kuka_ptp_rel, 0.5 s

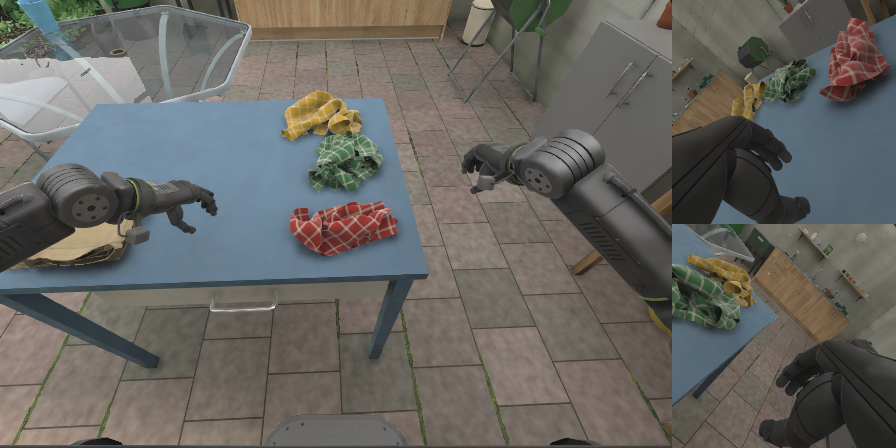R joints 33 54 -28 115 39 -69 34, 560 -270 932, 22 2 -98, 97 10 22, 34, tips 12 16 104, 18 63 105, 3 63 105, -11 63 102, -23 65 92. L joints 46 76 -57 117 75 -41 3, 489 265 891, 10 -8 -99, -80 59 -13, 37, tips 13 -15 104, 17 -64 106, 3 -64 105, -10 -65 102, -23 -66 92. Torso joints 678. Base. Head 0 52. Camera 128 1 1341, 61 0 -79, 0 -100 0

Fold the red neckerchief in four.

R: PTP_REL {A1 -22.97, A2 4.92, A3 8.18, A4 12.75, A5 -16.53, A6 20.42, A7 8.21}
R: GRIP(40.4)
L: PTP_REL {A1 6.02, A2 -14.84, A3 -1.32, A4 -5.11, A5 -4.47, A6 -11.11, A7 1.43}
L: GRIP(43.9)
L: SET_little({little_x -0.8, little_y -1.0, little_z 0.1})
